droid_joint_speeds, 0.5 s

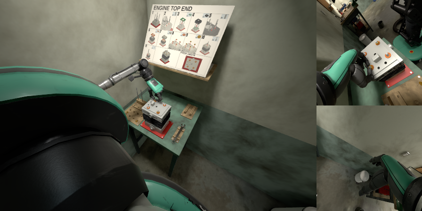R joints 18 73 28 112 78 -103 14, 378 -440 493, 0 0 -100, 100 0 0, 96, tips 15 -12 123, 21 106 124, 4 106 125, -13 107 122, -28 104 102. L joints 21 62 -15 80 99 -91 -86, 412 408 187, 1 0 -100, -8 100 0, 2, tips 18 -35 105, 18 -58 108, 7 -45 64, -10 -41 57, -21 -40 52. Torso joints 406. Base. Head 43 45. Camera 64 55 641, 51 48 -71, 68 -73 -1

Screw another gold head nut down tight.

[0.00, 0.00, 0.00, 0.00, 0.00, 0.00, 0.00, 0.00, 0.000, 0.000, 0.000, 0.000, 0.000, 0.000, 0.000, 0.000, 0.000, 0.000, 0.000, 0.000, 0.000, 0.000, 0.000, 0.37, -0.17, -0.24, -0.26, -0.16, -0.45, -0.58, 1.00, 0.000, 0.000, 0.000, 0.000, 0.000, 0.000, 0.000, -0.001, -0.002, -0.001, -0.004, -0.004, -0.001, -0.002, -0.002, 0.000, 0.000, 0.000, 0.000, 0.00, 0.00]
